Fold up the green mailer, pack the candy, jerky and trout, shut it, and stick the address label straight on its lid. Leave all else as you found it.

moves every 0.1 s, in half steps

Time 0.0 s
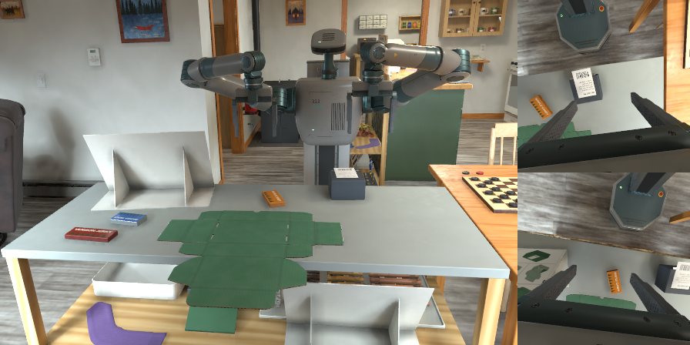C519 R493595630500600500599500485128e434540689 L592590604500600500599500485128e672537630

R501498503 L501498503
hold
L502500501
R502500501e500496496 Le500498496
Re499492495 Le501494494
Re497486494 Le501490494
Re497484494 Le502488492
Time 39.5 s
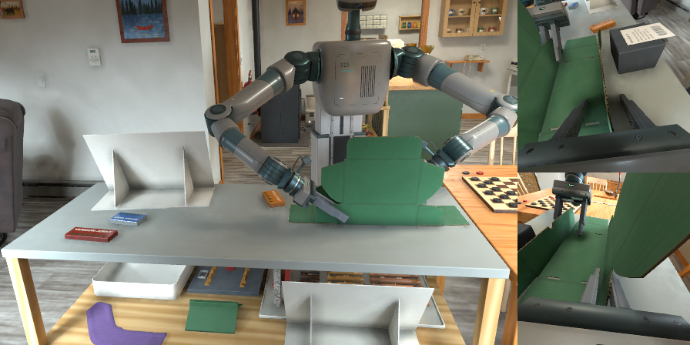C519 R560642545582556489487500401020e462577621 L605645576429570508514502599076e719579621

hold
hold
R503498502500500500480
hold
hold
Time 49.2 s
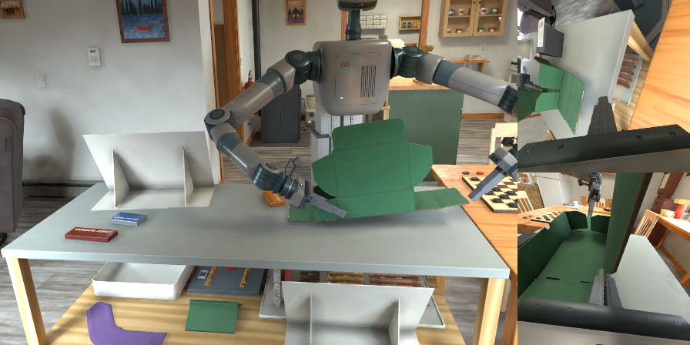C519 R560638545589544488486501401002e461581625 L664638560436577510576560524000e736570633

L461508508485518503500
L454506508485518503500
L446502510487514502500
L440494512490512501500
L433460512492512502500
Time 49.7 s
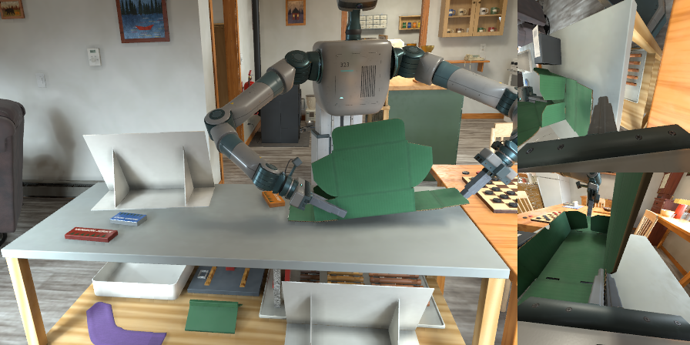C519 R560639545589544488486501401002e461581625 L654638562436577510577563510000e734573632

R502498501497502501500 L426426513489512503500e491474476
R503504499499502506500 L412408517486516508500
R505512499501502514500 L397418519486518513540
R506518497502502522500 L387454521486520520540
R509518496502500522500 L382490520488518525540
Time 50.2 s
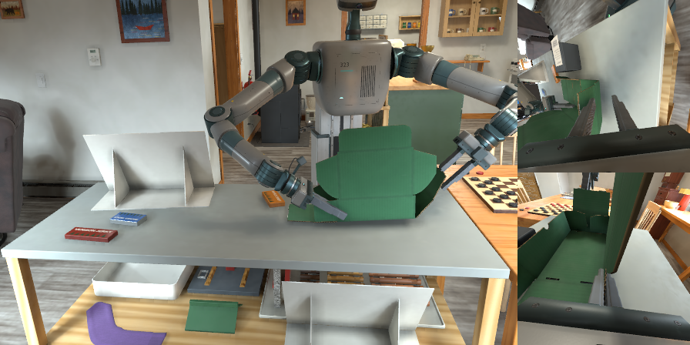C519 R560641545584553489486501401002e461578623 L634624565432573510572569495050e731570628

R508514498500500516500 L385516520491512527528
R504506498 L396520517497506526513e457554487
L415518516499502511500
L435516513497500494494
L452518512496500475500
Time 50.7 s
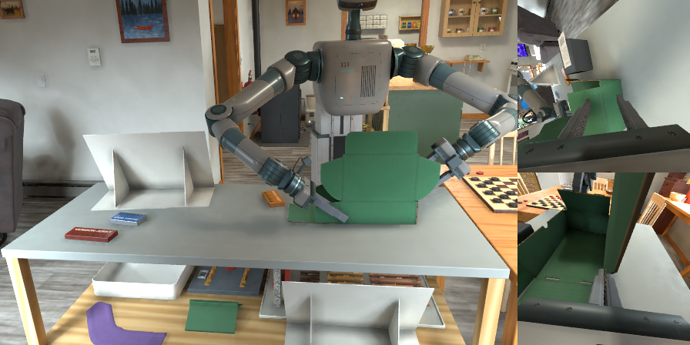C519 R560642545582557490487501401002e462577621 L616628568427567511566574490061e723578624

L462518510494500462500
L471518506494500455500
L481518505493500452495
L489518503491500451500
L496520502492500449496
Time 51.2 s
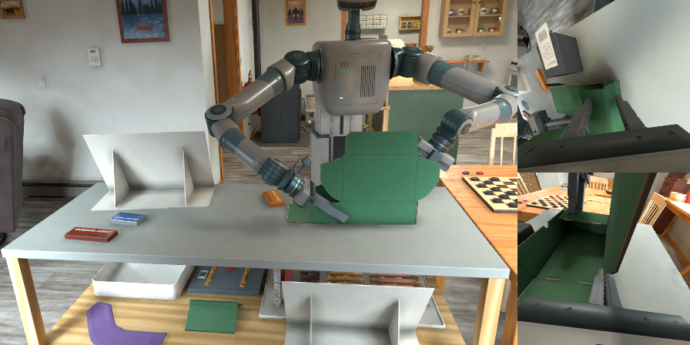C519 R560643545582557490487501401003e462576621 L611631568447585508584553487056e715569614

L499524502492500449500e431448442
L503530502492500449496
L506532501492500449500
L507536499492500449494
L510536499493500452500
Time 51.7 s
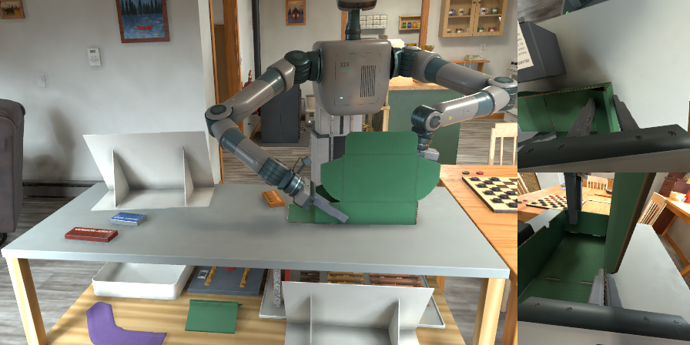C519 R560642545582557490487501401002e462576621 L611638568483599503597517485043e701560603

L512540500493500457500
L516526500494500471500
L520510498496500484500
L523496499
L523494499
